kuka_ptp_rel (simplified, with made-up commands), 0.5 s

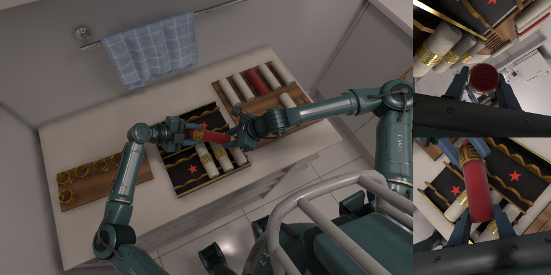R joints 104 43 -108 118 -101 46 30, 462 -58 139, 36 45 -82, 78 -62 0, 38. L joints 65 29 -62 72 121 -71 -120, 528 22 135, -15 -87 -48, 58 -47 67, 45. Torso joints 322. Base. Camera 168 171 893, 40 -20 -90, -44 -90 0

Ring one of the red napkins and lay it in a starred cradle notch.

R: GRIP(27.4)
L: PTP_REL {A1 -1.22, A2 -0.34, A3 -0.78, A4 6.30, A5 -2.57, A6 4.41, A7 4.87}
L: GRIP(34.1)
